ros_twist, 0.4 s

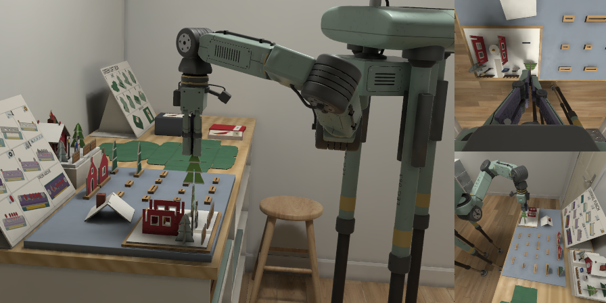R 594 -15 190, 0 0 -100, -38 -93 0, 3. Base. Camera 958 1400 516, -30 -93 -22, -96 29 5

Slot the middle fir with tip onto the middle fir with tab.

twist: {linear: {x: 0.001, y: -0.001, z: -0.093}, angular: {x: 0.02, y: 0.00, z: 0.02}}
gripper: {position: 0.000}
cmd_vel: {linear: {x: 0.000, y: 0.000}, angular: {z: 0.000}}
